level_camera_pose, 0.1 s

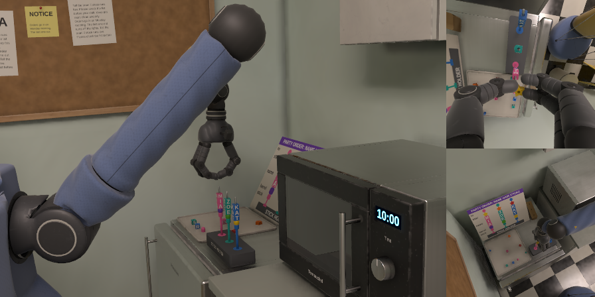R -38 374 1545, -5 100 -3, -91 -6 -42, 5, tips 0 -16 159, 15 9 159, -15 14 161. Base. Camera 597, -1 18 98, 100 5 0
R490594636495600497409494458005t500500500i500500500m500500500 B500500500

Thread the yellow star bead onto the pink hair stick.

R492594636495600497409494458000t500503499i500501500m500496498
